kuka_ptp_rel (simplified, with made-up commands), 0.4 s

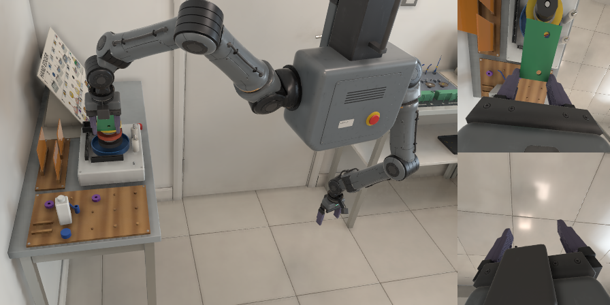R joints -22 10 -9 67 -8 -43 12, 170 -271 378, 0 0 -100, 11 -99 0, 94. L joints 22 141 -59 110 -38 37 -97, 217 664 1027, 17 -3 -98, -18 -98 0, 55. Torso joints 347. Base. Camera -875 790 1777, 71 -35 -61, -39 -92 8

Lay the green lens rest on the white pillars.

L: PTP_REL {A1 5.23, A2 -8.71, A3 12.62, A4 8.38, A5 -13.02, A6 -9.74, A7 9.89}
L: GRIP(45.4)
